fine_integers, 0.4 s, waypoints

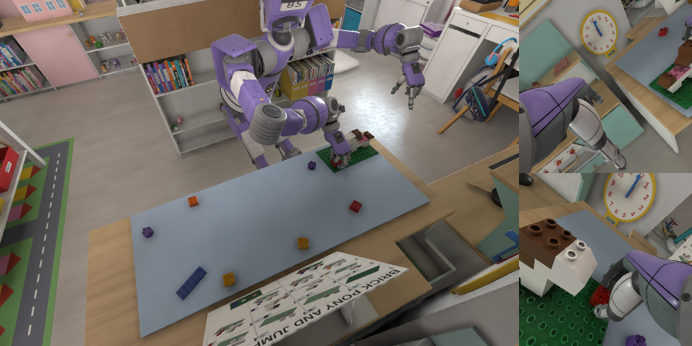R 478 -41 35, 0 0 -100, 98 -22 0, 30, tips 15 22 124, 23 67 125, 6 67 125, -10 43 56. L 500 311 162, 0 0 -100, -90 43 0, 71, tips 15 12 123, 15 -104 124, 6 -44 74, -10 -41 66. Base. Camera 789 -665 753, -51 38 -77, 65 76 -5
47822,-4052,3542,24525,19627,-71,2995,1470,2221,12431,2302,6749,12492,552,6683,12486,-983,4309,5578,50027,31068,16151,-16707,26579,-22,7101,1516,1229,12299,1523,-10368,12439,601,-4376,7432,-1010,-4055,6632,0,0,0

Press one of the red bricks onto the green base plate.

50459,-5838,6493,23791,20417,-23,5015,1462,1254,12432,2303,7959,12494,554,7895,12488,-983,4209,6078,50029,31067,16193,-16707,26577,-24,7120,1503,1201,12308,1511,-10569,12416,603,-4376,7422,-1008,-4056,6623,-13,0,-2
